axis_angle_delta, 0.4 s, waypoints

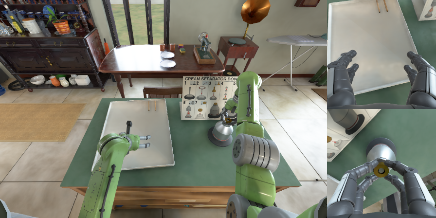R 585 -362 165, 0 0 -100, -62 -79 0, 13, tips 19 -14 146, 18 14 146, -18 12 145, -18 -13 146. L 479 137 148, 61 -9 -78, -14 -99 0, 116, tips 19 66 147, 18 -66 147, -18 -66 147, -18 66 146. Base. Camera 115 -2 741, 70 0 -72, 0 -100 0

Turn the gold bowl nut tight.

right position: 0.0 0.0 0.1; rotation: 0.00 -0.01 1.00 10.5; gripper: 1.7; thumb: 0.0 -0.3 0.0; index: 0.0 0.3 0.0; middle: 0.0 0.3 0.0; ring: 0.0 -0.2 0.0
left position: -0.1 0.0 0.0; rotation: -0.99 -0.11 -0.02 0.1; gripper: 11.6; thumb: 0.0 0.0 0.0; index: 0.0 0.0 0.0; middle: 0.0 0.0 0.0; ring: 0.0 0.0 0.1
base: 0.0 0.0 0.0
